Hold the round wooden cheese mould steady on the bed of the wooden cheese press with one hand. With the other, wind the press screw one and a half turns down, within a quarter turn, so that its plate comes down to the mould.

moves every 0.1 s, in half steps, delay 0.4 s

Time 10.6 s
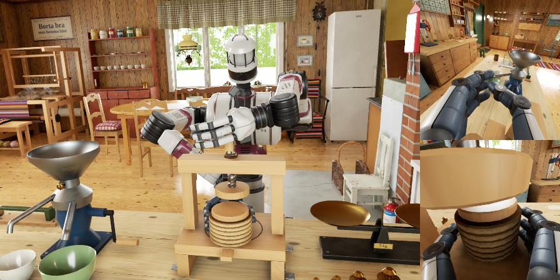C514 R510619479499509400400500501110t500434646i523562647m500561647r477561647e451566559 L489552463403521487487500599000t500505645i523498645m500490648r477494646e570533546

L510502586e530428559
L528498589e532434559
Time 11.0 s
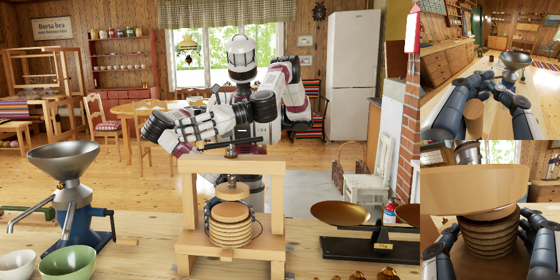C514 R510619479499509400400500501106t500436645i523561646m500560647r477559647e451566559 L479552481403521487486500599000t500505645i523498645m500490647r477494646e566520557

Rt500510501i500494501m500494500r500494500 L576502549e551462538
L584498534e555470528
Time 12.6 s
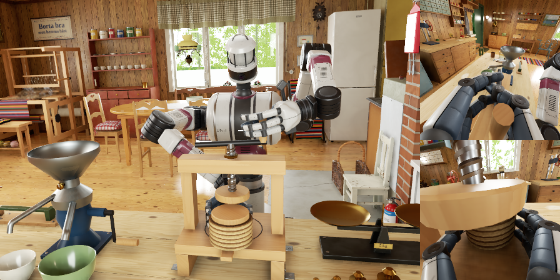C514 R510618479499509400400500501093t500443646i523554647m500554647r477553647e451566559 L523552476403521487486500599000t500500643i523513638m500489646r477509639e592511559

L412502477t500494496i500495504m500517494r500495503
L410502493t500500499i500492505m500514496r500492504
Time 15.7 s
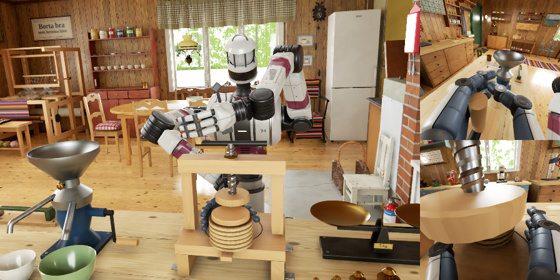C514 R510619479500508400400500500126t500424645i523574647m500574647r477574647e451566559 L480552490403521486486500599000t500504643i523502646m500490648r477496646e570511565

R497500479498484500500
R497500479498484500500
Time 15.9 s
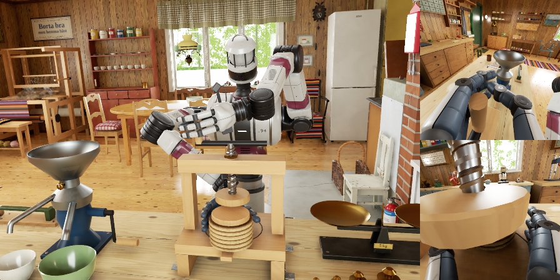C514 R510619477503507400400500497126t500424645i523574647m500574647r477574647e450566559 L480552490403521486486500599000t500504643i523502646m500490648r477496646e570511565

R499500482500486500500
R500500484500488500500 Lm500504498
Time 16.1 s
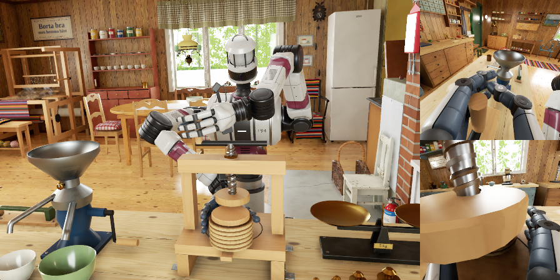C514 R510618475508505400400500492126t500424645i523574647m500574647r477574647e448566560 L480552490403521486486500599000t500504643i523502646m500490648r477496646e570511565

R502500488500490500500
R501500492500492500500
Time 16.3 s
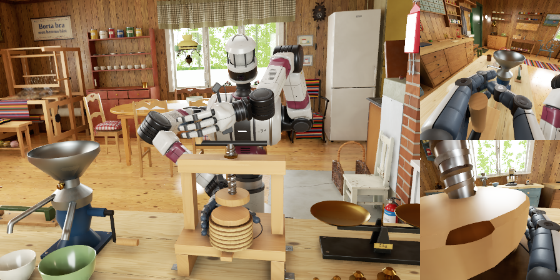C514 R510618473513504401401500487126t500424645i523574647m500574647r477574647e447567560 L480552490403521486486500599000t500504643i523502646m500490648r477496646e570511565

Lm500504499
hold
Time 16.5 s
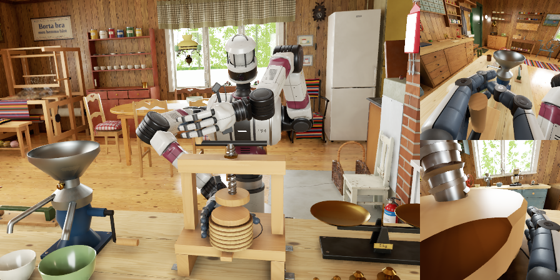C514 R510618471519504402402500481126t500424645i523574647m500574647r477574647e445567561 L480552490403521486486500599000t500504643i523502646m500490648r477496646e570511565

R500500500
hold
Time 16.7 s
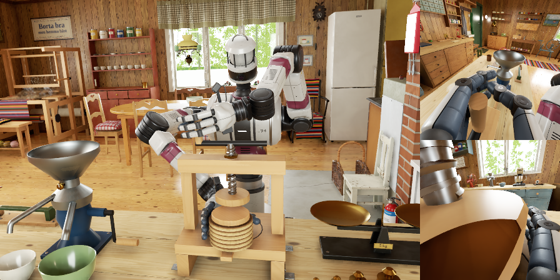C514 R510618469522504403403500478126t500424645i523574647m500574647r477574647e445567561 L480552490403521486486500599000t500504643i523502646m500490648r477496646e570511565

Rt500503500i500498500m500497500r500497500
Rt500511500i500489500m500489500r500489500
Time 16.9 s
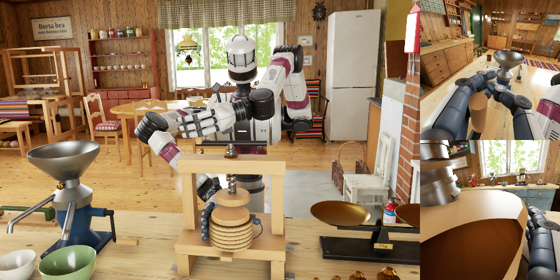C514 R510618469524504403403500476126t500424645i523574647m500574647r477574647e444567561 L480552490403521486486500599000t500504643i523502646m500490648r477496646e570511565

Rt500511500i500488500m500489500r500488500
Rt500505501i500501500m500501500r500501500
Ri500503501m500502501r500502501
Rt500506503i500499502m500499502r500499502
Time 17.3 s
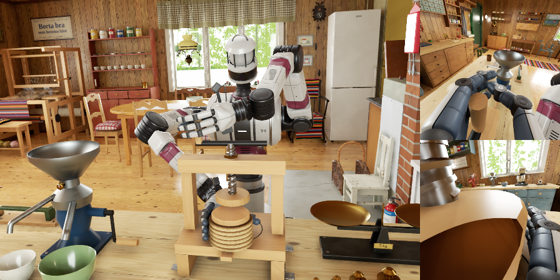C514 R510618469524504403403500476126t500426645i523572647m500572647r477572647e444567561 L480552490403521486486500599000t500504643i523502646m500490649r477496646e570511565

Rt500509503i500495502m500495502r500495502
Rm500496501
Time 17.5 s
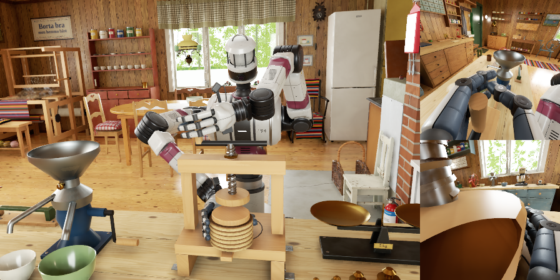C514 R510618469524504403403500476116t500432645i523565647m500565647r477565647e444567561 L480552490403521486486500599000t500504643i523502646m500490649r477496646e570511565

Rt500508502i500495501m500495501r500495501
hold
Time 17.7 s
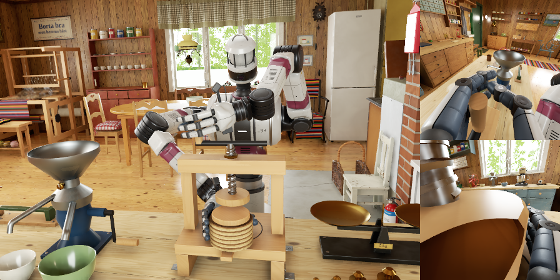C514 R510618469524504403403500476119t500432646i523569647m500568647r477568647e444567561 L480552490403521486486500599000t500504643i523502646m500490649r477496646e570511565

hold
R504500503i500496500
R507500507t500509501
R514500512
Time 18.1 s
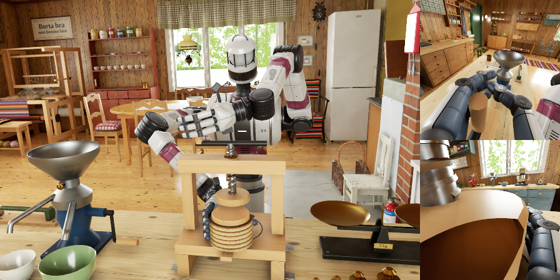C514 R510618469524504403403500476115t500433647i523566648m500566648r477566648e444567561 L480552490403521486486500599000t500504643i523502646m500490649r477496646e570511565

R522500519
R527500524
R527500524t500506502i500494502m500494501r500493501
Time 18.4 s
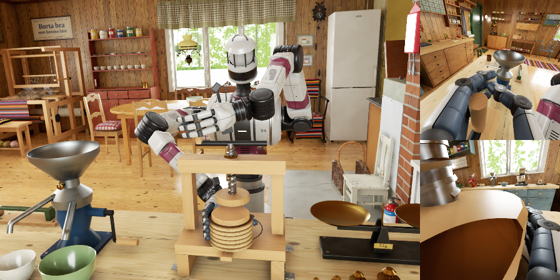C514 R510618469524504403403500476115t500433647i523566648m500566648r477566648e444567561 L480552490403521486486500599000t500504643i523502646m500490649r477496646e570511565

R525500522
R522500519
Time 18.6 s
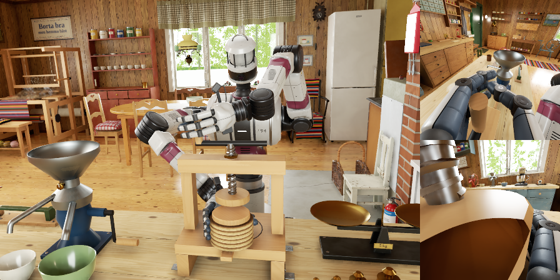C514 R511618470524504403403500476115t500435647i523567647m500567648r477567647e445567561 L480552490403521486486500599000t500504643i523502646m500490649r477496646e570511565

R518500517
R514500512
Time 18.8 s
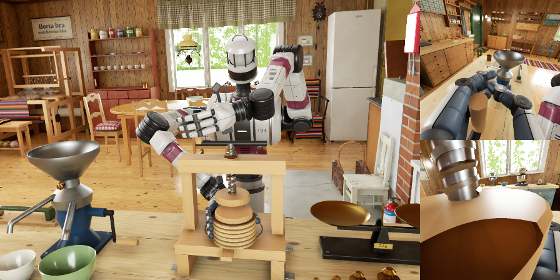C514 R513618472524504403403500476115t500435646i523567647m500567648r477567647e446567561 L480552490403521486486500599000t500504643i523502646m500490649r477496646e570511565

hold
hold
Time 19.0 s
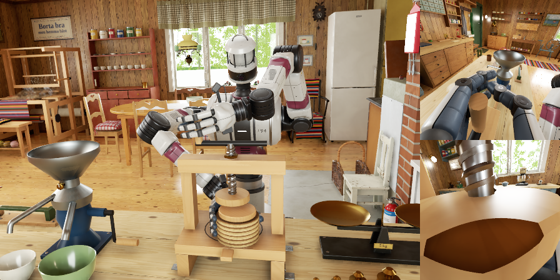C514 R515618474524504403403500476115t500434647i523567647m500567647r477567647e447566560 L480552490403521486486500599000t500504643i523502646m500490649r477496646e570511565

R504500503
hold
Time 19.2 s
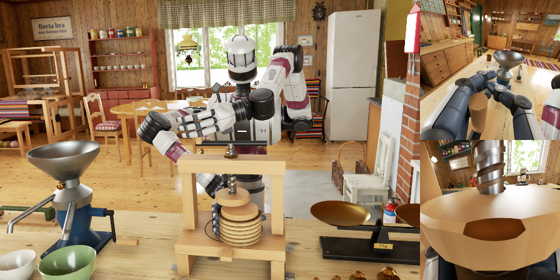C514 R517618476524503403403500476115t500434647i523567647m500567647r477566647e447566560 L480552490403521486486500599000t500504643i523502646m500490649r477496646e570511565

hold
hold
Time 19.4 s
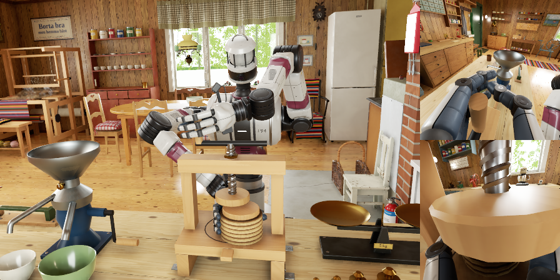C514 R518618477524503403403500476115t500434647i523567647m500567647r477566647e448566560 L480552490403521486486500599000t500504643i523502646m500490649r477496646e570511565

Rm500496501r500496501 L496500487
L492500473
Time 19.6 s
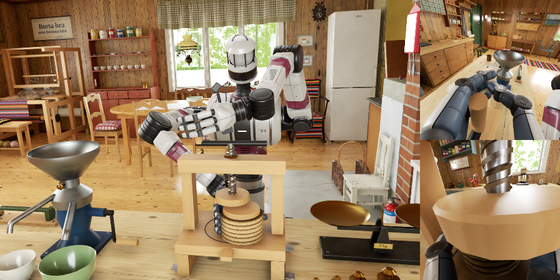C514 R518618477524503403403500476115t500434647i523567647m500566647r477566647e448566560 L480552490403521486486500599000t500504643i523502646m500490649r477496646e570511565

L493502449t500502500i500496500
Rt500509501i500494501m500494501r500494501 L498500431
L512500419t500501500
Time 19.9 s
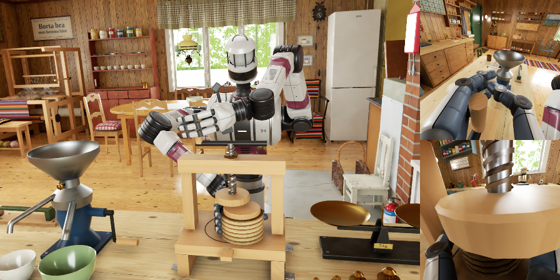C514 R518618477524503403403500476115t500433647i523566648m500566647r477566647e448566560 L480552490403521486486500599000t500504643i523502646m500490649r477496646e570511565

L528500415t500497500i500502500
L548500420
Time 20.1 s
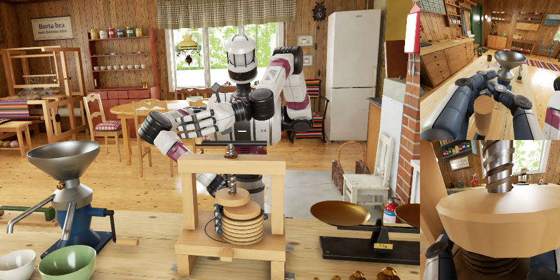C514 R518618477524503403403500476115t500433647i523566648m500566647r477566647e448567560 L480552488403521486486500599000t500504643i523502646m500490649r477497646e569513563

L562500432
L578500448
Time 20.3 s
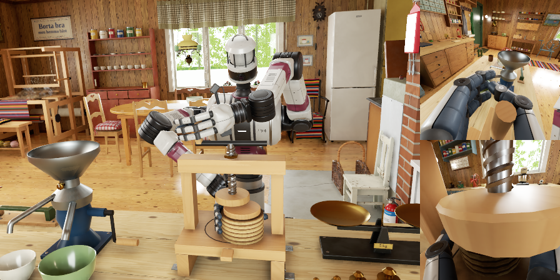C514 R518618477524504403403500476115t500433647i523566648m500566647r477566647e448566560 L479552481403521487486500599000t500505643i523500646m500491648r477497646e568518558

L586500464e539512483
L589500484e541488494
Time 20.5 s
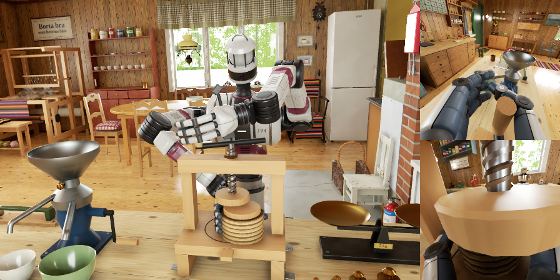C514 R518618477524504403403500476115t500433646i523565647m500565647r477565647e448566560 L482552472403521487486500599000t500506643i523499646m500492648r477497646e568525552

L590498505e547464509
L587500525
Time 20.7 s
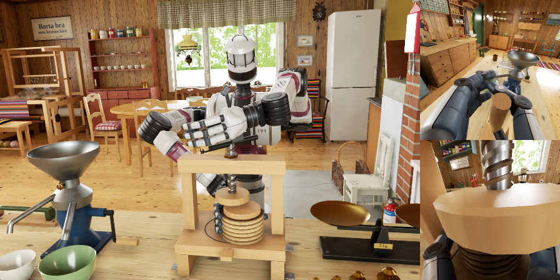C514 R518618477524504403403500476115t500433646i523565647m500565647r477565647e448566560 L488552465403521486486500599000t500505643i523501646m500491649r477497646e571531547

L581500542
L568500560t500493497i500503499m500507497r500504499
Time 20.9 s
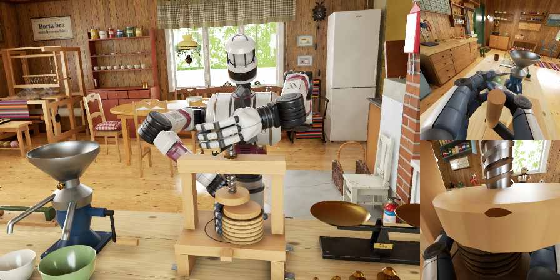C514 R518618477524504403403500476115t500433646i523565647m500565647r477565647e448566560 L497552460403521486486500599000t500504643i523501646m500491649r477497646e575533545

L554500576t500481489i500510495m500514493r500513494
L534498586t500472480i500516491m500521489r500519490e530434561
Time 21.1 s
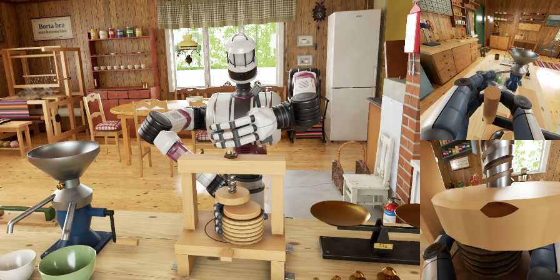C514 R518618477524503403403500476115t500433646i523565647m500565647r477565647e448566560 L506552461403521486486500599000t500504643i523502646m500491649r477497646e580529546

L516498589t500473480i500513492m500523488r500517491e519440563
L495500592t500477484i500507496r500510495e509446562
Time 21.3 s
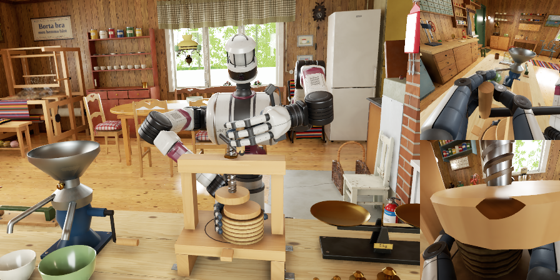C514 R518618477524503403403500476115t500433646i523565647m500565647r477565647e448566560 L515552464403520485485500599000t500504643i523501646m500491649r477493647e586522549

L479500590t500481486i500502499r500504499e501454561
L460500581t500484488i500499501m500525489r500500501e488464553
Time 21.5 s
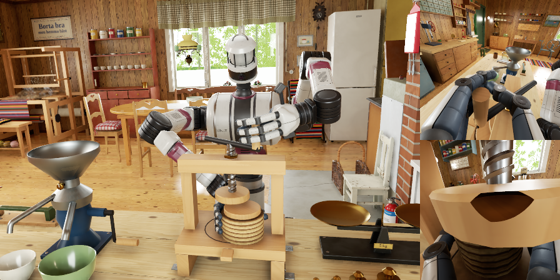C514 R518618477524503403403500476115t500433646i523565647m500565647r477565647e448566560 L521552472403520486485500599000t500501642i523504645m500490649r477496646e591515555

L444502571t500489492i500496503m500523491r500497503e477472545
L429500557t500493495i500493504m500521492r500495503e467480534
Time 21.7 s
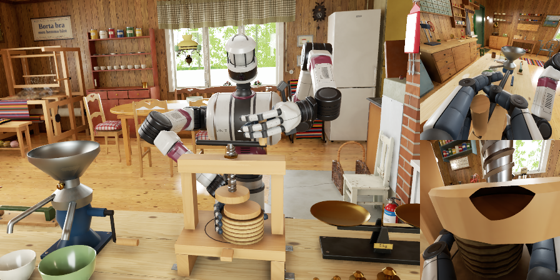C514 R518618477524503403403500476115t500433646i523565647m500565647r477565647e448566560 L523552484403520486485500599000t500493638i523515638m500487649r477509639e594506565

L419498543t500498498i500492505m500517494r500493504e458490522
L412500522t500503501i500491505m500513496r500492504e452502507
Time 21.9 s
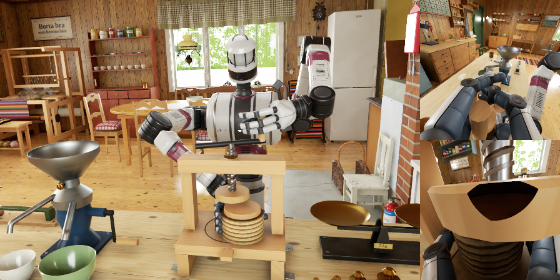C514 R518618477524503403403500476115t500433646i523565647m500565647r477565647e448566560 L522552491403520486485500599000t500492639i523516638m500485649r477511639e594503568

L411500503t500506502i500492504m500510497r500492503e448512495
L412500481t500510503i500490503m500507498r500493503e446522482
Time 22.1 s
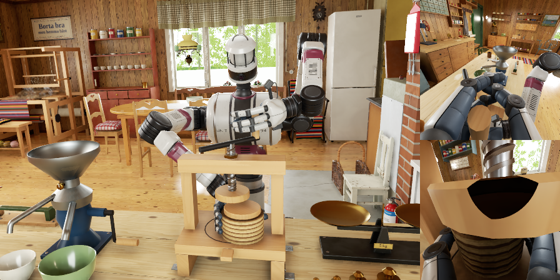C514 R518618477524503403403500476115t500433646i523565647m500565647r477565647e448566560 L516552498403521486486500599000t500494640i523515639m500484650r477510640e591500573

L415502462t500510502i500491502r500495502e444532468
L425502445m500505498e450542456
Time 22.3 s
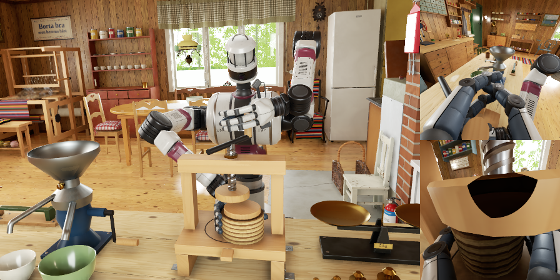C514 R518618477524503403403500476115t500433646i523565647m500565647r477565647e448566560 L508552503403521486486500599000t500495640i523510641m500485650r477506642e587499576

L441498431t500497499i500502500m500506498r500501500e456550451
L465500408t500483492i500510497m500510496r500507497e467562437
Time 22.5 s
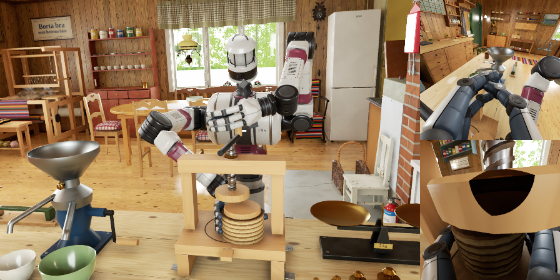C514 R518618477524503403403500476115t500433646i523565647m500565647r477565647e448566560 L498552504403521486486500599000t500498642i523505644m500487649r477501645e582500576

L489502393t500472483i500516493m500516492r500513493e476572426
L502502403t500479487i500511495m500514493r500509495e488574430
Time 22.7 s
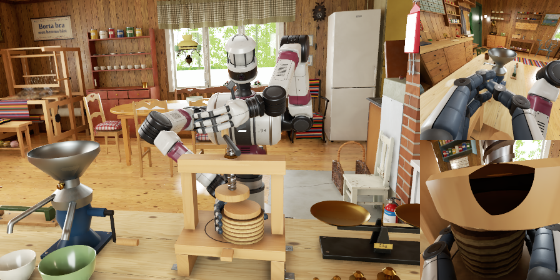C514 R518618477524503403403500476115t500433646i523565647m500565647r477565647e448566560 L489552500403521487486500599000t500504644i523499646m500490649r477497646e576503572

L515498411t500489493i500502499m500512495r500501499e495574433
L536500414t500498498i500495503m500509497r500494503
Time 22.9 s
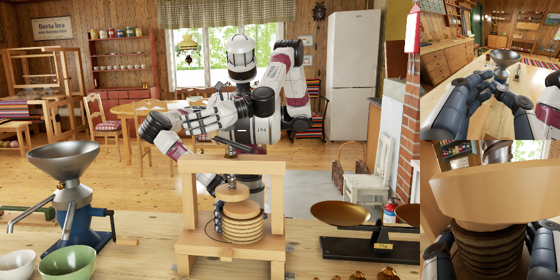C514 R518618478524503403403500476115t500433646i523565647m500565647r477565647e448567560 L481552496404521484484501599000t500508644i523498646m500492648r477497646e570508569

L554500421t500505502i500491505m500506499r500491505
L570498435t500504501
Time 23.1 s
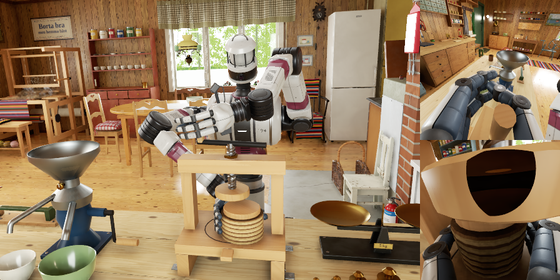C514 R518618477524504403403500476115t500433646i523565647m500565647r477565647e448566560 L479552484403521485485500599000t500501642i523506643m500490648r477503643e568515562

L582498451m500505498
L587498472m500504498
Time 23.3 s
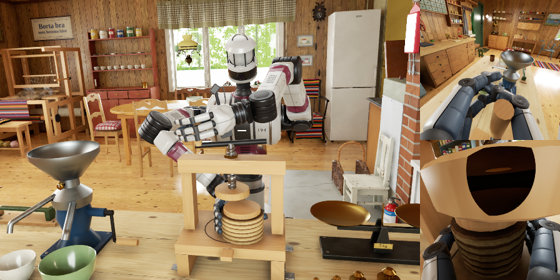C514 R518618477524504403403500476115t500433646i523565647m500565647r477565647e448566560 L480552475403521486486500599000t500498641i523511641m500488649r477507641e567522555

L590498491
L589498511e550456515
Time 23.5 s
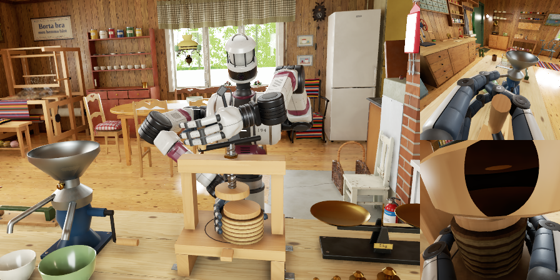C514 R518618477524504403403500476115t500433646i523565647m500565647r477565647e448566560 L485552467403522486486500599000t500501642i523506644m500489649r477502644e569529549

L587500528e547446525
L576500545e545436541
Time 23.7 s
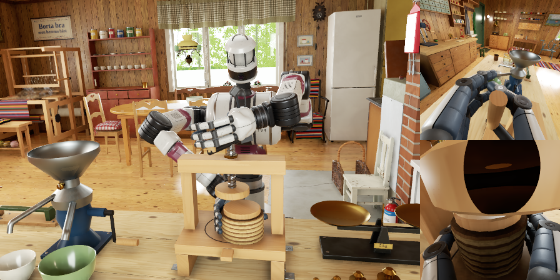C514 R518618477524504403403500476115t500433646i523565647m500565647r477565647e448566560 L494552461403521486486500599000t500504643i523502646m500491649r477499646e573533545

L564498562t500487494i500506497m500510496r500509496
L543500567t500476486i500514493m500517492r500517492
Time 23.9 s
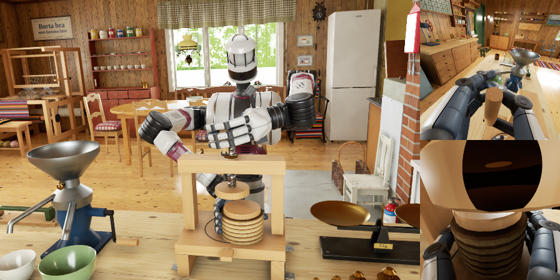C514 R518618477524504403403500476115t500433646i523565647m500565647r477565647e448566560 L503552460403521486486500599000t500505643i523502646m500491648r477498646e579531545

L526500560t500471480i500516490m500522489r500520489
L514500544t500475482i500511493r500514492
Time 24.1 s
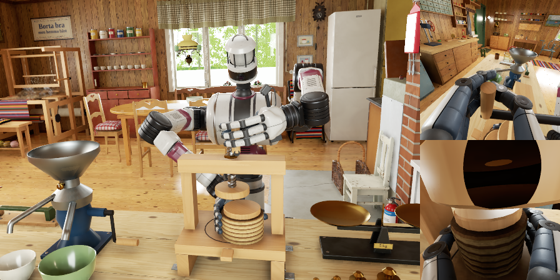C514 R518618477524504403403500476115t500433646i523565647m500565647r477565647e448566560 L512552463403521486485500599000t500504643i523501646m500491648r477495647e584525548

L508500529t500479484i500504497m500525488r500507496
L502500514t500481486r500502500
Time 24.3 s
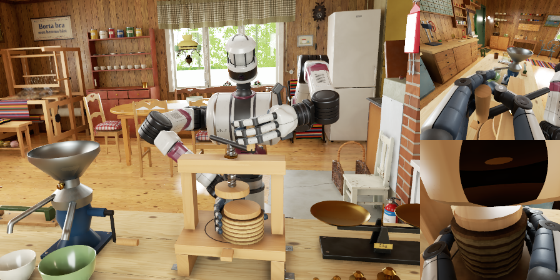C514 R518618477524503403403500476115t500433646i523565647m500565647r477565647e448566560 L520552468403520485485500599000t500503642i523502646m500491648r477494647e589518552

Lt500483488i500498502m500525489r500500501
Rt500510502i500496501m500496501 L500500502t500489491i500495503m500523491r500497502
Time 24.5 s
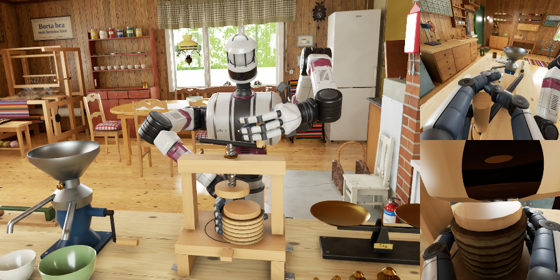C514 R518618477524503403403500476115t500433646i523565647m500565647r477565647e448566560 L523552475403520486485500599000t500496639i523512640m500488649r477506642e592513557

Lt500493495i500493505m500520493r500495503
Lt500498498i500492505m500517494r500493504
